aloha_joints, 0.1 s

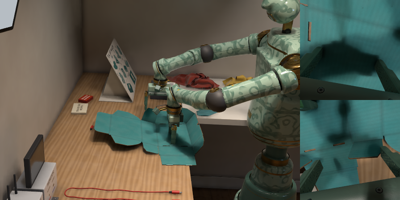R joints 75 21 -79 67 103 -103 -19, 560 -147 86, 3 -1 -100, 99 10 2, 110. L joints 71 5 -92 64 98 -92 94, 490 8 15, 0 0 -100, 8 -100 0, 100. Torso joints 400. Base. Camera 565 1711 874, 2 -93 -37, -100 -4 4
[1.244, 0.085, -1.598, 1.118, 1.712, -1.609, 1.640, 0.91, 1.305, 0.370, -1.387, 1.169, 1.792, -1.793, -0.330, 1.00, 0.400, 0.000, 0.000, 0.000]

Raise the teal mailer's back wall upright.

[1.229, 0.066, -1.606, 1.072, 1.702, -1.602, 1.622, 0.92, 1.320, 0.379, -1.400, 1.182, 1.906, -1.881, -0.285, 1.00, 0.399, 0.000, 0.000, 0.000]
